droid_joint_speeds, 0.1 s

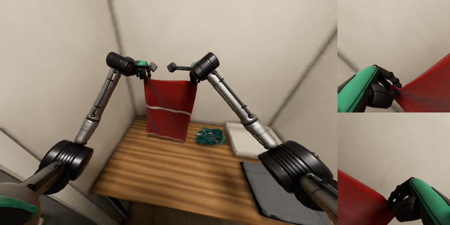R joints 63 11 -43 91 4 -80 44, 662 -25 526, 50 1 -87, 87 -1 50, 0, tips 16 47 121, 22 59 126, 3 56 125, -13 51 121, -28 53 109. L joints 49 24 -18 100 15 -75 21, 664 216 525, 50 2 -87, -87 0 -50, 0, tips 17 -48 121, 29 -58 126, 3 -57 125, -13 -52 121, -27 -54 109. Torso joints 457. Base. Head 9 35. Camera 116 13 733, 79 12 -60, 15 -99 0

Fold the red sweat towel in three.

[0.03, 0.00, 0.06, -0.33, 0.04, 0.31, -0.09, 1.00, 0.000, 0.000, 0.000, 0.000, 0.000, 0.000, 0.000, 0.000, 0.000, 0.000, 0.000, 0.000, 0.000, 0.000, 0.000, 0.17, -0.17, -0.12, -0.44, -0.11, 0.24, -0.01, 1.00, 0.000, 0.000, 0.000, 0.000, 0.000, 0.000, 0.000, 0.000, 0.000, 0.000, 0.000, 0.000, 0.000, 0.000, 0.000, 0.000, 0.000, 0.000, 0.00, 0.00, 0.00]
